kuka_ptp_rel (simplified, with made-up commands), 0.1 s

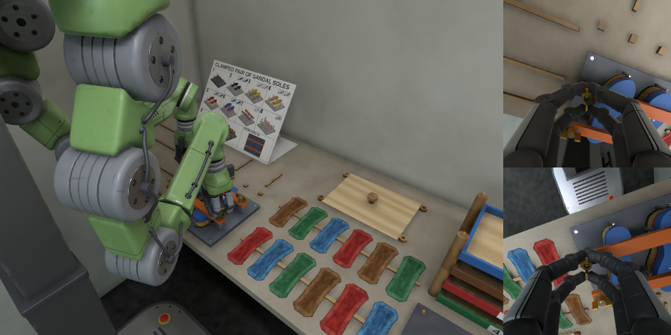R joints -24 -34 28 117 123 144 74, 284 -106 86, 1 0 -100, 28 96 0, 0, tips 19 -7 146, 18 7 145, -18 6 146, -18 -8 146. L joints -18 -24 38 97 123 144 -110, 368 103 86, 0 1 -100, 32 -95 -1, 0, tips 19 6 146, 18 -8 146, -18 -7 146, -18 6 146. Torso joints 786. Base. Camera -137 -621 709, 59 55 -59, 67 -74 -1

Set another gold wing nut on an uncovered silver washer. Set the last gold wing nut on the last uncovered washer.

R: PTP_REL {A1 -0.05, A2 -0.08, A3 0.03, A4 0.12, A5 -0.03, A6 -0.05, A7 -0.06}
R: SET_thumb({thumb_x -0.4, thumb_y -1.7, thumb_z 1.4})
R: SET_index({index_x 0.0, index_y 2.3, index_z 1.4})
R: SET_middle({middle_x 0.0, middle_y 2.2, middle_z 1.6})
R: SET_ring({ring_x 0.0, ring_y -3.8, ring_z 2.5})
L: PTP_REL {A1 0.04, A2 -0.02, A3 0.15, A4 -0.06, A5 -0.12, A6 0.15, A7 -0.15}
L: SET_thumb({thumb_x 0.1, thumb_y 1.9, thumb_z 0.8})
L: SET_index({index_x 0.0, index_y -1.8, index_z 1.0})
L: SET_middle({middle_x 0.0, middle_y -2.5, middle_z 2.0})
L: SET_ring({ring_x 0.0, ring_y 2.8, ring_z 2.0})
